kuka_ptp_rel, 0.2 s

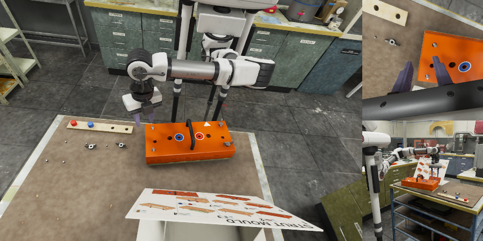R joints -20 111 82 98 68 94 67, 657 -269 158, 0 0 -100, -53 85 0, 38. Torso joints 626. Base. Camera 1061 -173 649, -65 5 -76, -4 99 10

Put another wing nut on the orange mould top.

PTP_REL {A1 5.60, A2 -0.49, A3 5.44, A4 -3.96, A5 1.05, A6 -3.54, A7 -18.64}
SET_torso({t1 -0.9})
